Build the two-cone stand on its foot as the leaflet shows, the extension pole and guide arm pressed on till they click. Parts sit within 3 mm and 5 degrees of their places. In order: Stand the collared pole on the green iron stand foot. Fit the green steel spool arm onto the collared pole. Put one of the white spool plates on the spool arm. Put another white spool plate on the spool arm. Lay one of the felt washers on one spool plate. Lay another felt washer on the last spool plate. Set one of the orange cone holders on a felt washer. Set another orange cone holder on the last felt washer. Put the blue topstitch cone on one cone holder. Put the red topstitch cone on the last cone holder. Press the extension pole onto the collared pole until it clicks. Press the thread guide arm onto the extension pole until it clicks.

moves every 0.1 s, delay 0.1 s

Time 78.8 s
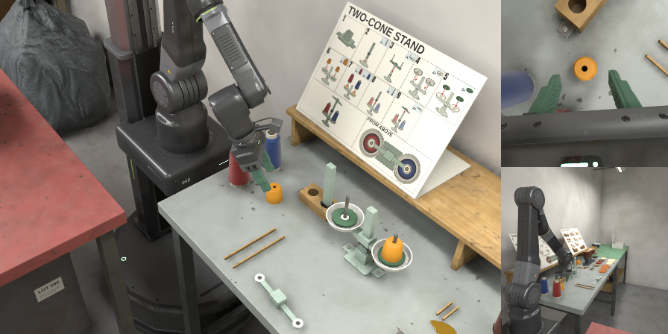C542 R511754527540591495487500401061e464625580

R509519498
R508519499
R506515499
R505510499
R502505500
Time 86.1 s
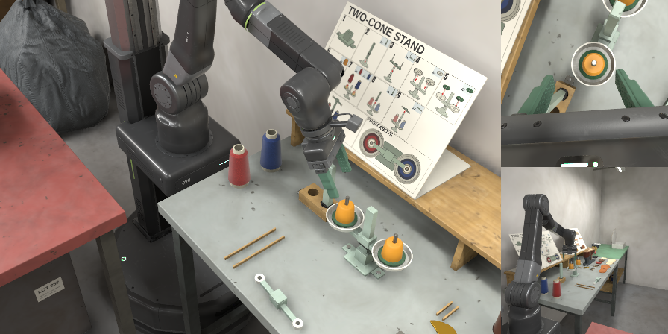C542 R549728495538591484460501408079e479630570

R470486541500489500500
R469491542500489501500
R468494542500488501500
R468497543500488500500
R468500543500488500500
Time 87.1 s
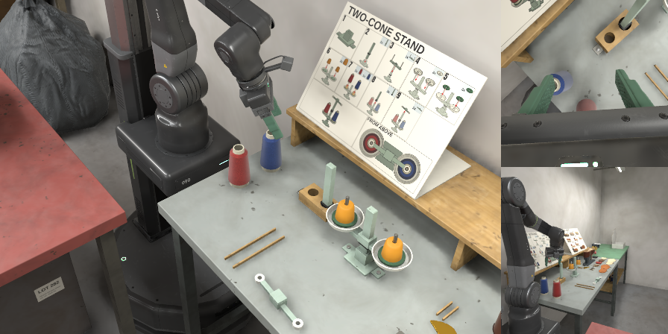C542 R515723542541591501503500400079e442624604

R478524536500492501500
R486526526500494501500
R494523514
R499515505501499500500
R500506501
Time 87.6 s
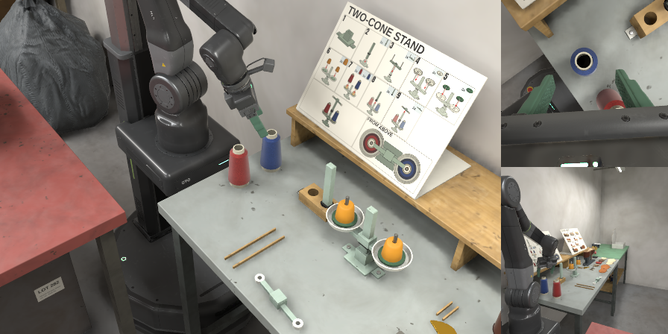C542 R507735556540591505514499401079e433626609

hold
hold
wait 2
R501500499
R502501499
hold
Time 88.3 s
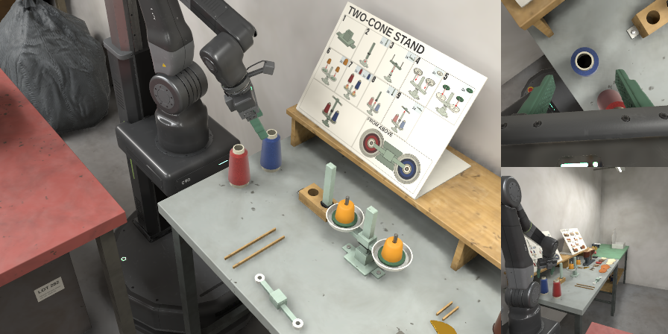C542 R507736556541591506514500401079e434626608

hold
hold
R504510500
R509522501500499501500
R514530501
R515531501
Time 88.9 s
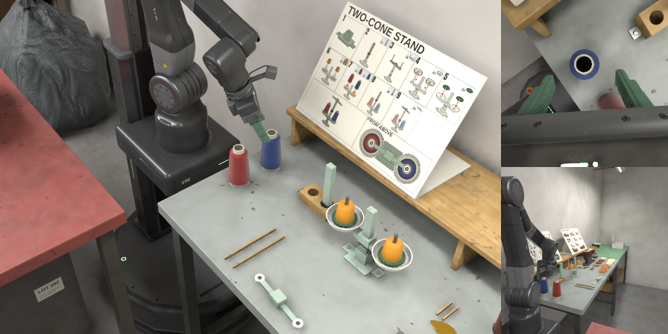C542 R508739556540591506514500401079e439625604

R511525501
R506515501
R502506501
hold
R500500500
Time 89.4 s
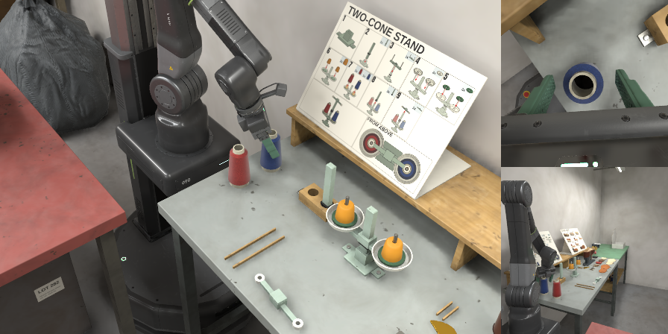C542 R514752557540592506515500401079e453623595

hold
R500500500500500500460
R500500500500500500460
R500500500500500500460
hold
R500499500500500500460
R500499500500500500460
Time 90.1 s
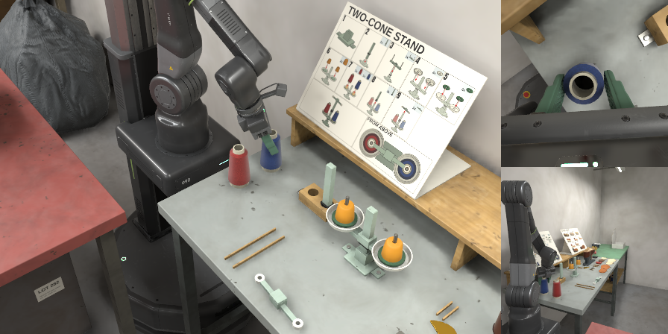C542 R514752557540592506515500401049e453623595

R500498500500500500490
R500490500500500500490
R500479499500500500490
R502465496500502500500
R505454493500504500500
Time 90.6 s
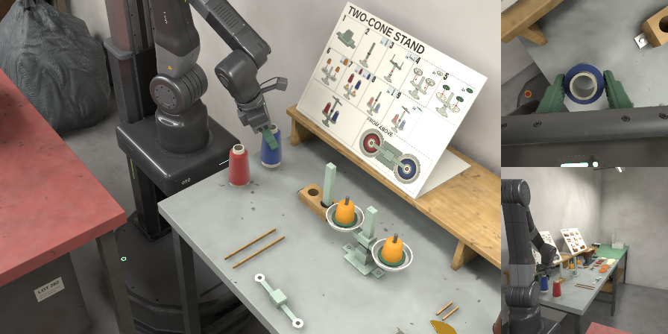C542 R515746556540592506514500401048e448624597

R508449488500505499500
R511450482500506499500
R515454476500507500500
R519458471500507500500
R522463466500507500500
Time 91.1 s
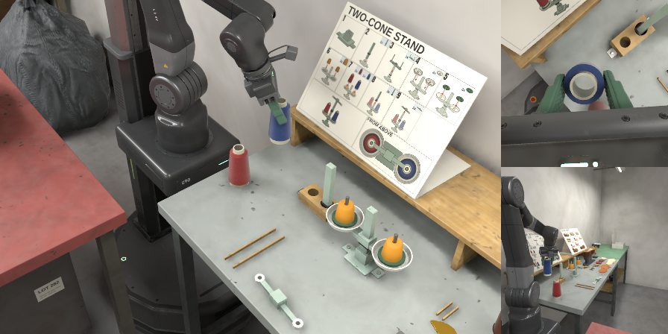C542 R520719547540591501503500400048e437625605

R524467463500507500500
R526471461500508500500
R527475459500508500500
R527479457499508500500
R528482456499509499500
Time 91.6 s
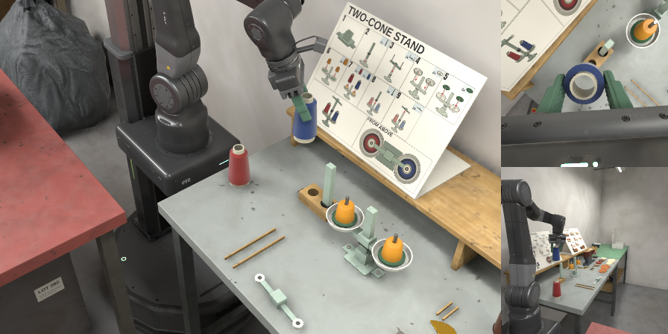C542 R534703526540592496489501401048e450624597

R529486456500509499500
R529489455500508500500
R529492455499508500500
R529493454499509499500
R529496454499508499500
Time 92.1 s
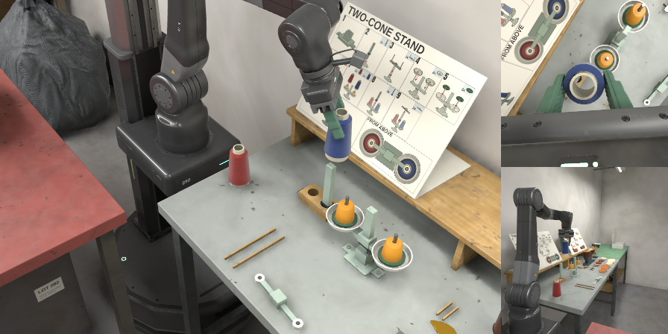C542 R548697504539592490475500403048e468626581

R529500455499508500500
R529503455500508500500
R528506455500507499500
R527510456499506499500
R527514458499506499500
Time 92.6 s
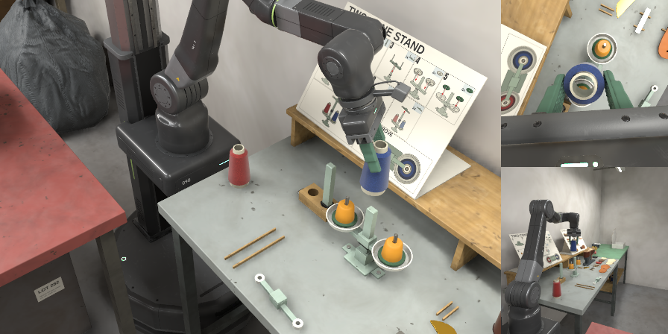C542 R564698479537592485461501408048e487635562

R523520464499505500500
R518524472499504500500
R510520484
R503513494
R500506500
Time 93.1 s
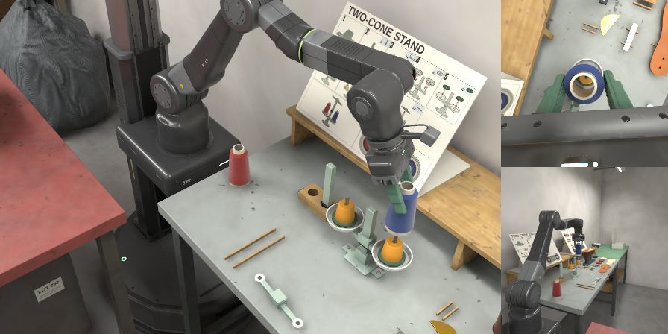C542 R575710461535592481454500411048e500647548

hold
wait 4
R498498501
R497498502
hold
hold
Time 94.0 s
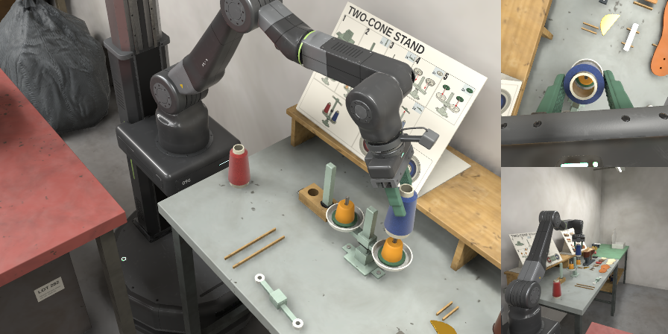C542 R575711461535592481454500411048e500647548

hold
R500506500
R500515500
R499523500
R499526500
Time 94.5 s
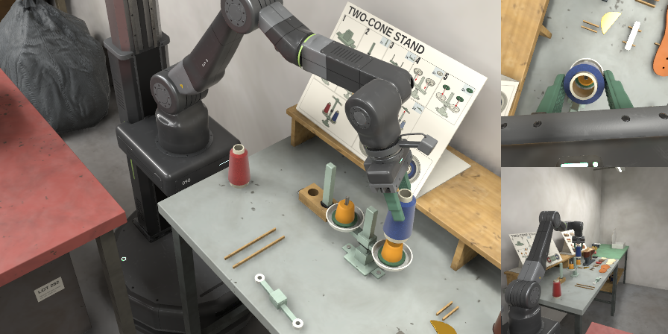C542 R575715461535592481454500411048e501648547

R499528501
R499527501
R499520501
R499513501
hold
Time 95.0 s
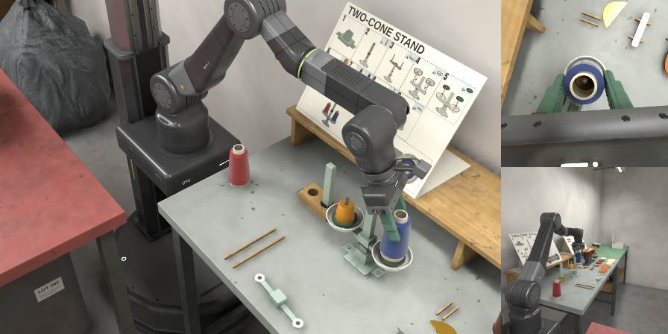C542 R575729461536592481454500411048e502650545

R499501501
hold
hold
R499499500500500500531
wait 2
R499499501
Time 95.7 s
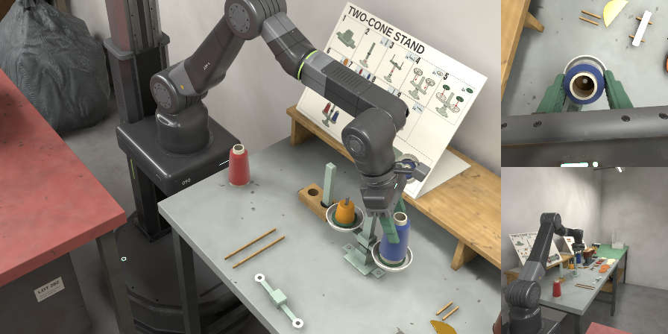C542 R575730461535592481454500411048e503650545

hold
hold
R499493501
R499482501
R491474507500499500500
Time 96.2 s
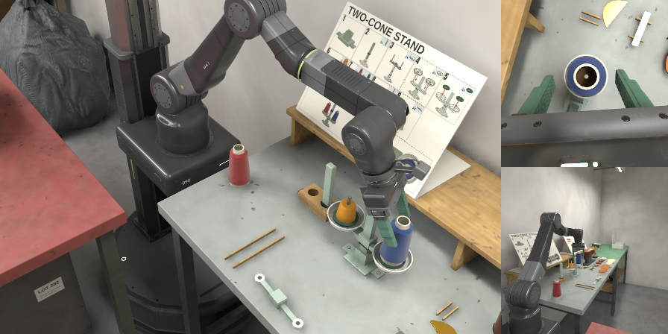C542 R575728461535592481454500411079e502650545

R478473519500498500500
R466476530500496500500
R459483536500494500500
R457490537500493501500
R458494537501492501500
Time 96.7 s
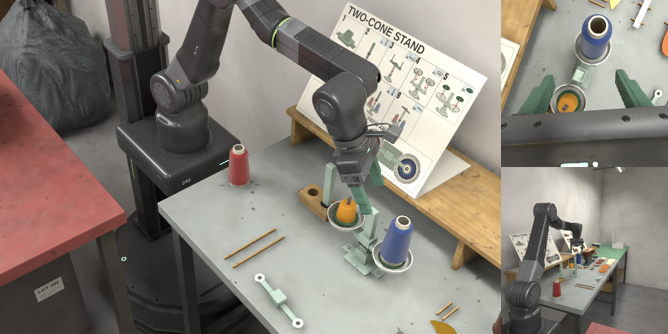C542 R560717474537591483460499408079e490638556

R457496538501491502500
R457497538501491502500
R457498538501491501500
R457500538501491501500
R456501539500490502500
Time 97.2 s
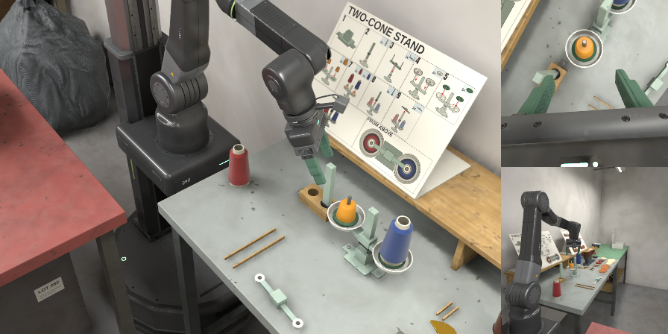C542 R537715494537592490476499403079e472628573

R457502539500490502500
R457503538501490502500
R457505538501490502500
R458507539501491501500
R458509538501491501500
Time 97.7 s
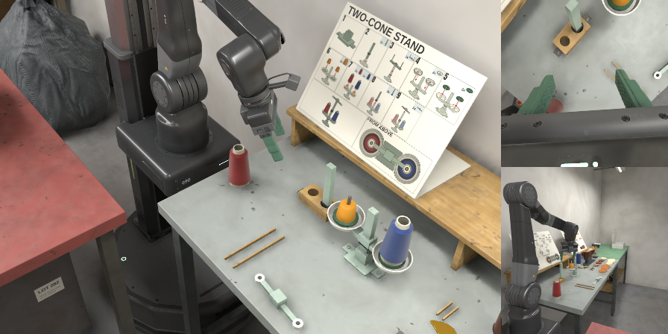C542 R516717513536593496492499400079e456624591

R459512538501491502500
R460515537500492502500
R462520535500492501500
R465526533501493501500
R474530526501495501500
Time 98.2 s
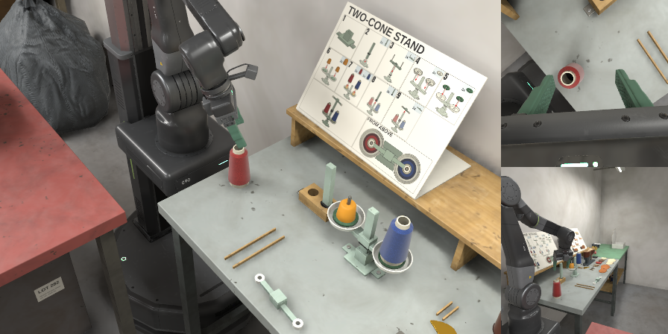C542 R493726535535593502509499400079e444625608

R486528516500497501500
R495520507
R499509502
hold
hold
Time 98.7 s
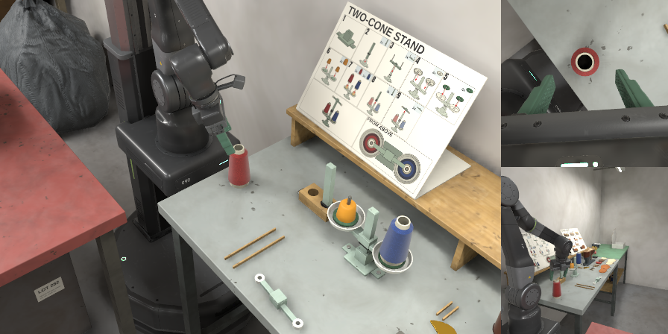C542 R487736542534594504513499401079e443625610

hold
hold
R501501499
R502501498
hold
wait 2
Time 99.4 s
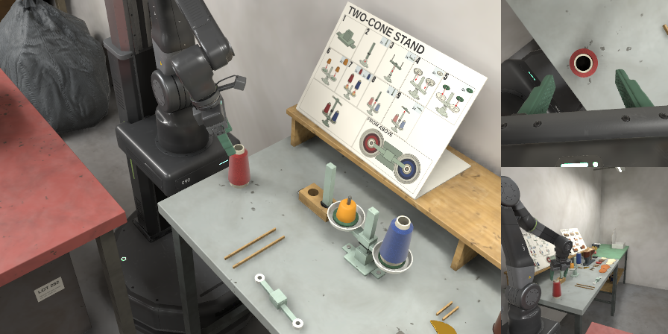C542 R488736541534594504513500401079e444625609

R504511501501500501500
R508522502501499501500
R511530501
R512532501
R510525501
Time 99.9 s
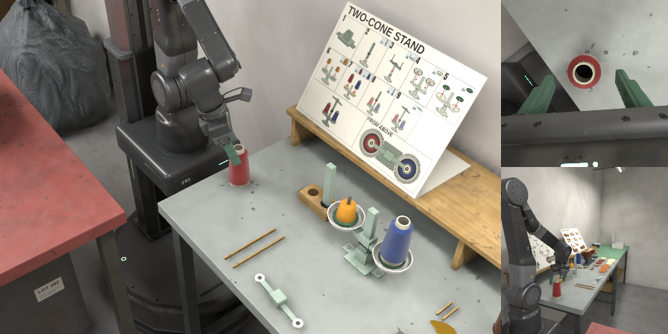C542 R490744542533594505513501401079e448624601

R505515502
R502507501
hold
hold
hold
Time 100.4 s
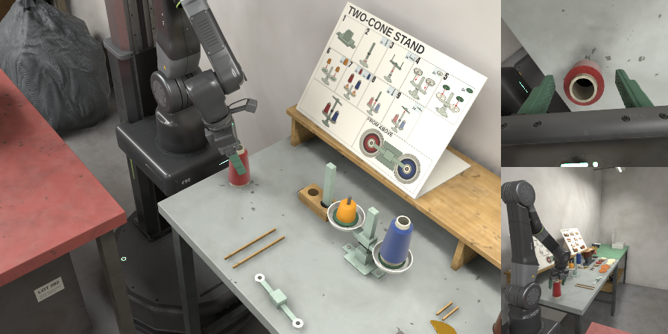C542 R493752542533594505513501401079e453624593

hold
R500500500500500500460
R500500500500500500460
R500500500500500500460
hold
R500500500500500500460
R500499500500500500490
R500498500500500500490
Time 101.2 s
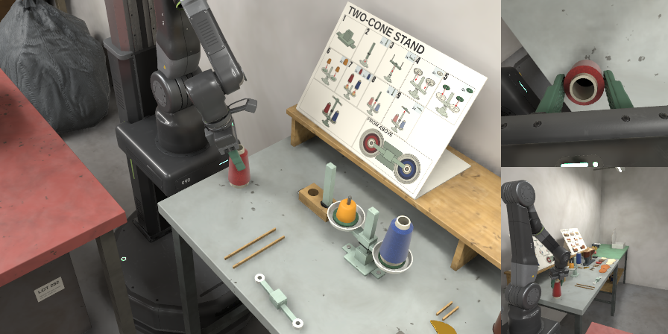C542 R493752542534594505513501401048e453624593

R500489500500500500490
R502478499
R507465495500502500500
R513456489500505501500
R520454482501506501500
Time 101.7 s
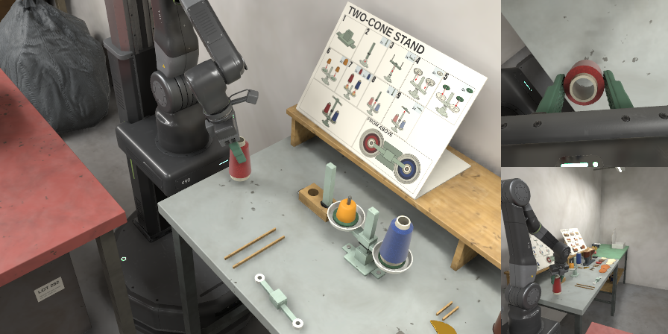C542 R495743541533594505512501401048e448624600

R527458476501506500500
R532465471501507500500
R535469469501508501500
R537473468501508501500
R538477466500508500500
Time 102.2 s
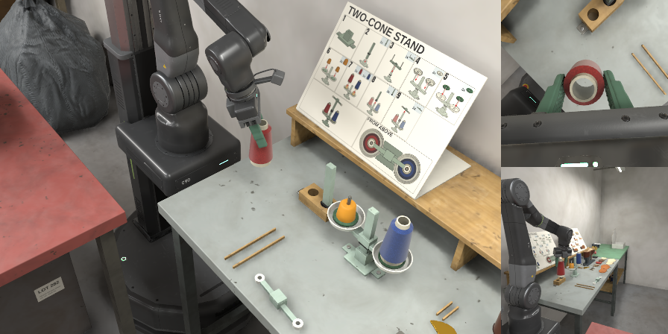C542 R509722528532595502499502400048e449624598

R539481465500508500500
R540483465501508500500
R541485465501508500500
R541487464500508501500
R541490464500507501500
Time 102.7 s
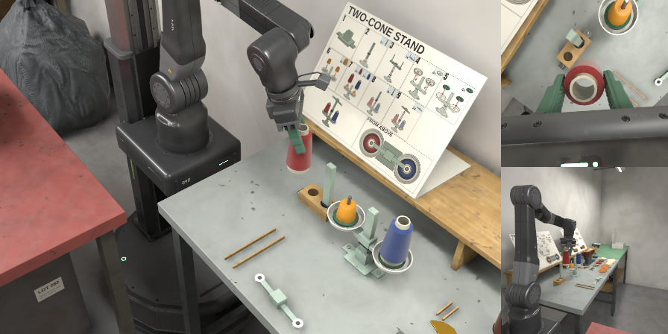C542 R528712511531595499486504401048e464625582

R541492464500507500500
R538496466500506500500
R533499471500505500500
R524502479
R514504488
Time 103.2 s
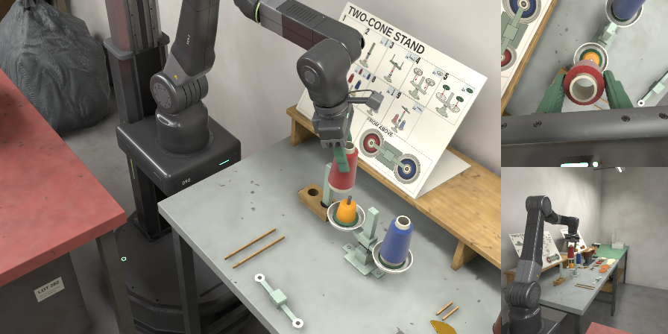C542 R550709491528596497473505404048e482632566

R505502495
hold
hold
hold
hold
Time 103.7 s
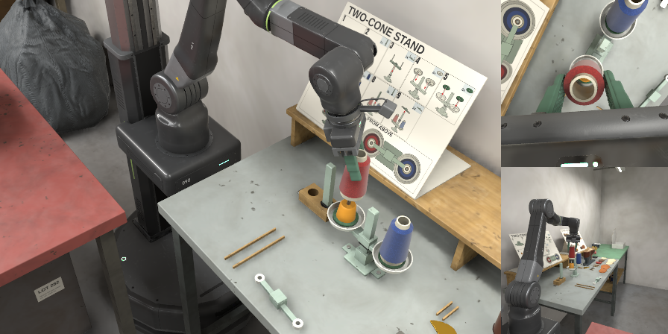C542 R556710486529596496472504404048e486634562

hold
R498499502
hold
hold
R499499501
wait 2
R498507501
R498516502
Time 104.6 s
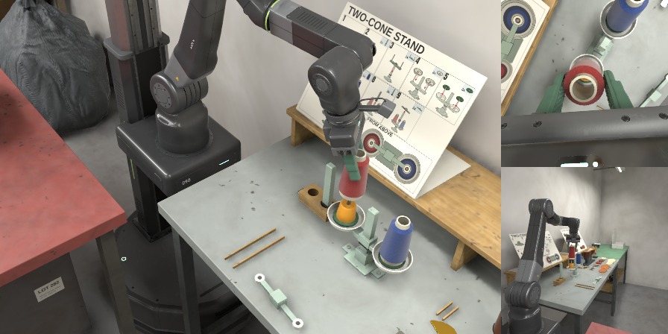C542 R555710486529596496472504404048e485634563

R498525502
R498530502
R498530503
R498527503
R498518503499500499500
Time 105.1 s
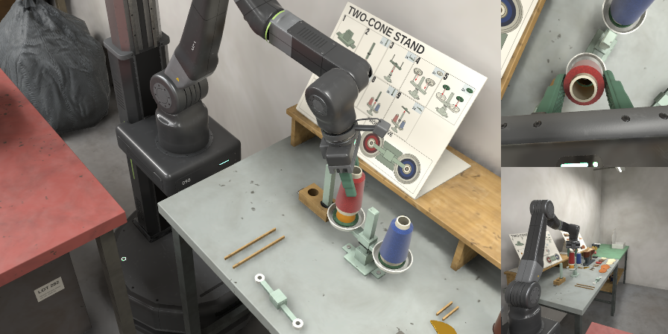C542 R555724487529596496472504404048e487635561

R497510503498500498500
R496504504497500497500
R496502504496501497500
R497501503
R498500502499500499500
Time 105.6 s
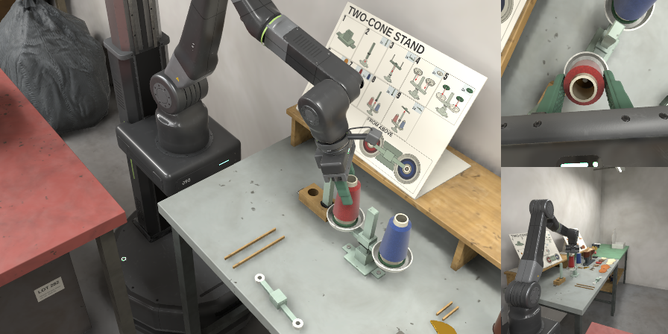C542 R554730489532594492471501404048e486634562

hold
hold
R499499500500500500516
hold
hold
R500499501
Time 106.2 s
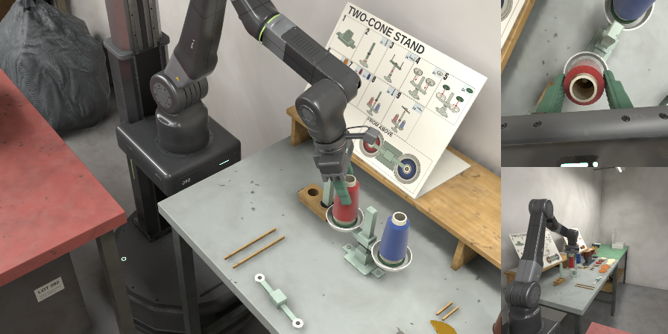C542 R553730489533594491471501404048e486634563

hold
hold
R499498501
R499489501
R499478501499498500500
R498471503496490502500
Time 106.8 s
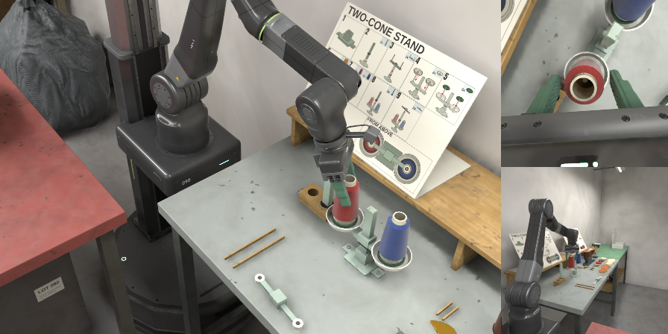C542 R553728489533594491471501404064e485634563

R496469506492481505500
R494472511489474507500
R493478514488471508500
R492483516488470509500
R492487517488470509500
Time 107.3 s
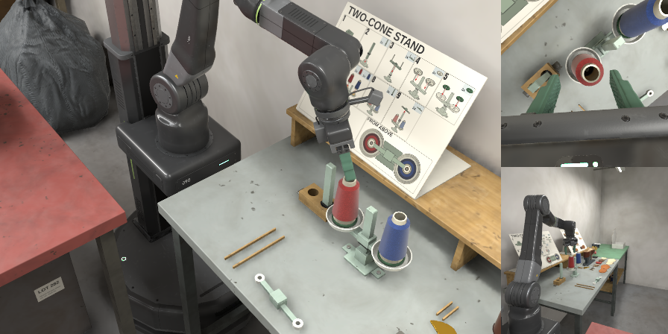C542 R551714493528595488508485402064e480630570

R492490517488470508500
R492492517488470508500
R491495518488470508500
R491497518488470508500
R492498518487470508500
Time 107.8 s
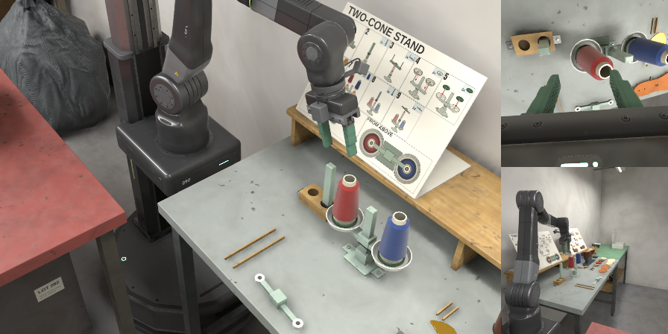C542 R547709502522595479562470428064e474627579

R493500518487470508500
R493502518488470508500
R493505517488470509500
R493507516488470509500
R494510516488470508500
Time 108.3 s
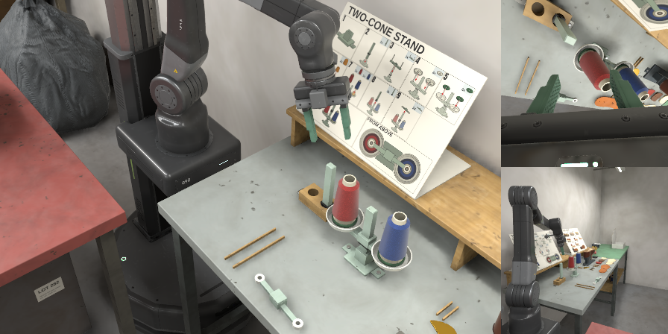C542 R544710511521593469594472481064e466625587

R495513515488470508500
R496516513488470508500
R498520509488470508500
R500523506489472507500
R501523503491479506500
